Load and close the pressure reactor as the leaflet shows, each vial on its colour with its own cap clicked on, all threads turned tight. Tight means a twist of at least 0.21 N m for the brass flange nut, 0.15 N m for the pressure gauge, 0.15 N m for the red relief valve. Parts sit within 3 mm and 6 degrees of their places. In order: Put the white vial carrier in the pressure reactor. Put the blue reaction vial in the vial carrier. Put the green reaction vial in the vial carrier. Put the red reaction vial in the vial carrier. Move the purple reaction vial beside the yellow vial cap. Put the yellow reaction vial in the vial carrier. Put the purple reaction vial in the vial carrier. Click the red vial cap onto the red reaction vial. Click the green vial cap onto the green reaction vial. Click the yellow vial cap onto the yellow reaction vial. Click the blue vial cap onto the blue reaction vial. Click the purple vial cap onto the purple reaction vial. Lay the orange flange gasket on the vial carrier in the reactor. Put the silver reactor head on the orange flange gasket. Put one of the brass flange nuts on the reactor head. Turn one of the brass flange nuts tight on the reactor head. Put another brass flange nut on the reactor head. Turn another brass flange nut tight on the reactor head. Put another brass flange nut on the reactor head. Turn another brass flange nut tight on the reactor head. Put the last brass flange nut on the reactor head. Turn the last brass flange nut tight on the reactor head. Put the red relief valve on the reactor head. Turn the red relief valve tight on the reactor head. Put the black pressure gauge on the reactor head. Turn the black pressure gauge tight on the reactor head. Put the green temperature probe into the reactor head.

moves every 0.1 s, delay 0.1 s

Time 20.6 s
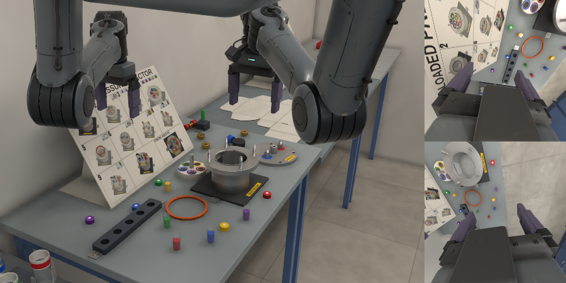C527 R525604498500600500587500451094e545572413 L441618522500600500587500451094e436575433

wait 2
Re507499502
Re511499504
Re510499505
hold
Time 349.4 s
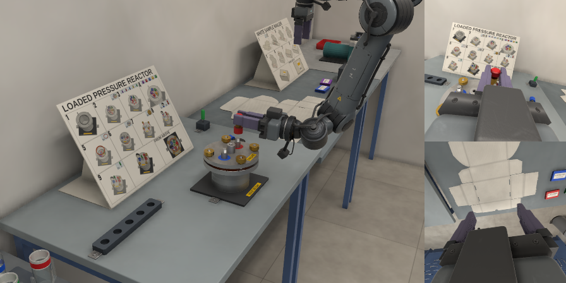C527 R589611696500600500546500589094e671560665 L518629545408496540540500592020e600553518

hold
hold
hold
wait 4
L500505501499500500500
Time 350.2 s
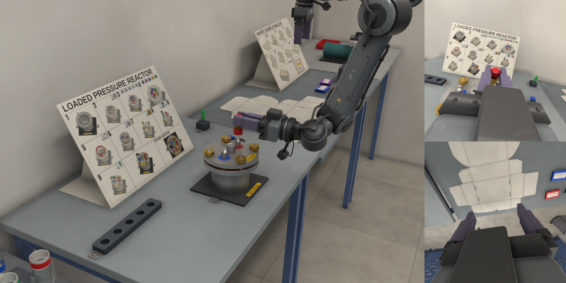C527 R589611696500600500546500589094e671560665 L518630545408495540540500592020e600554519

L499510501
L499511501499499500500
L500510500
L500508500500500499500
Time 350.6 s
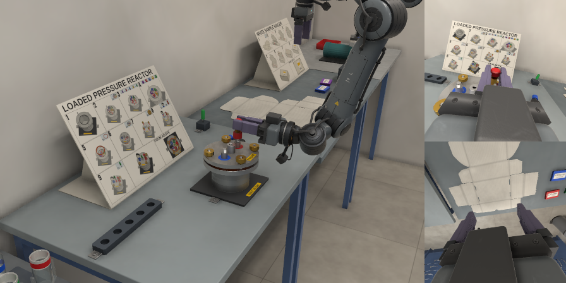C527 R589611696500600500546500589094e671560665 L517633546408495539539502592020e599557522

L501508499
L503508498
hold
hold
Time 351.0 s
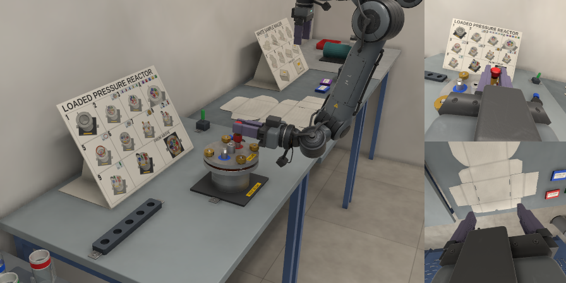C527 R589612696500600500547500589094e671560665 L517635545408496539539501592021e598558523

hold
L500500502500500500510
hold
hold
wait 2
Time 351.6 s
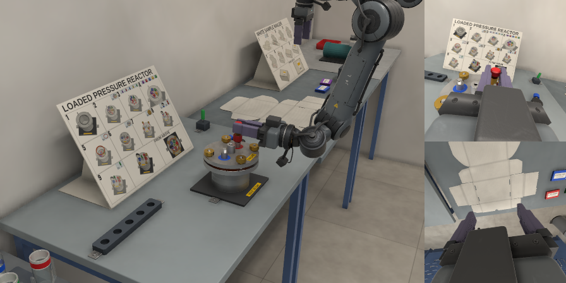C527 R589611696500600500546500589094e671560665 L517635545408496539539501592021e598558524

L500500501
L500499499
L500494499
L500488500
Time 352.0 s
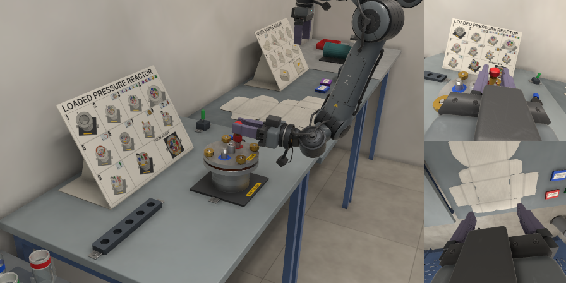C527 R589611696500600500546500589094e671560665 L517635545408496539539501592030e598558524

L500479500
L500473500
L501477500
L501485500
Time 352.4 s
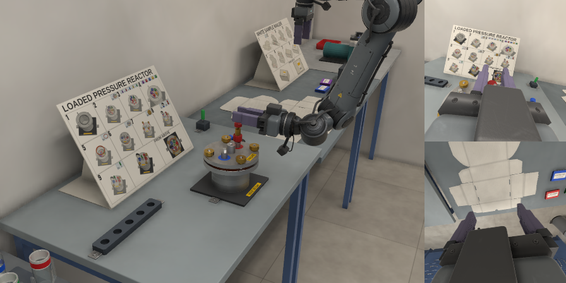C527 R589611696500600500546500589094e671560664 L517625545408496539539501592030e601551516

L500492501
hold
hold
hold
hold
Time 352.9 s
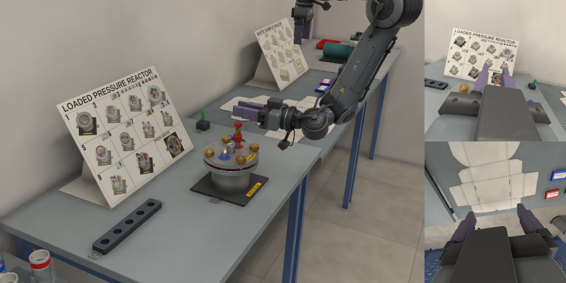C527 R589611696500600500547500589094e671560665 L518623546408496539539501592030e602548513

L500500499
L500500498
hold
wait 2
B497502500
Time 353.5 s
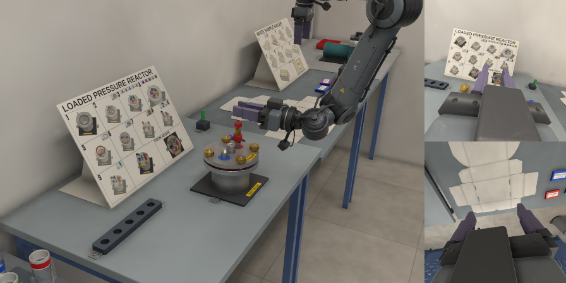C527 R589611696500600500546500589094e671560665 L518623545408496539539501592030e602548513

B489507500
B478513500
B468519500
B459524499
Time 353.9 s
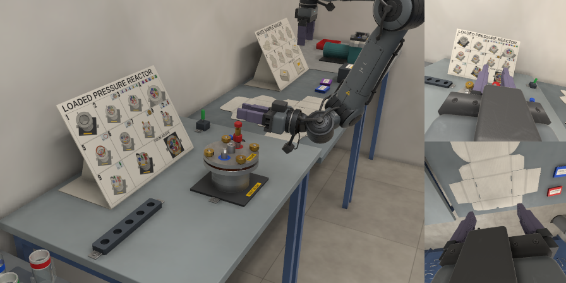C527 R592611690500600500546500589094e674560660 L521623539408496539539501592030e605548508

L500500499 B453528499
B449531500
B447532500
B449531500
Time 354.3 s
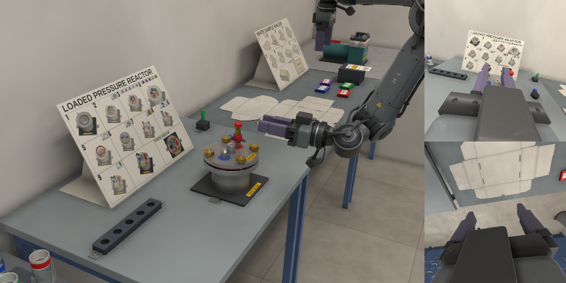C527 R606611668500600500547500588094e686560640 L534623517408496539539501592030e617548488

B453528499
B460524499
B468519500
B478513500
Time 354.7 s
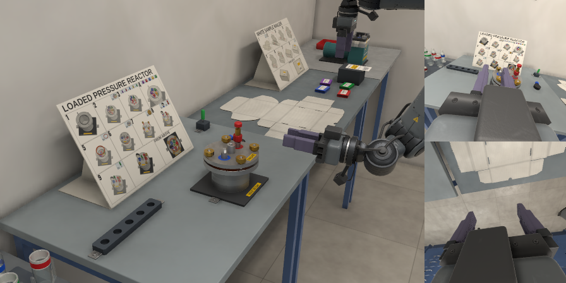C527 R618612648500600500547500588094e699560618 L546623497408496539539501592030e629548467

B489506500
hold
hold
hold
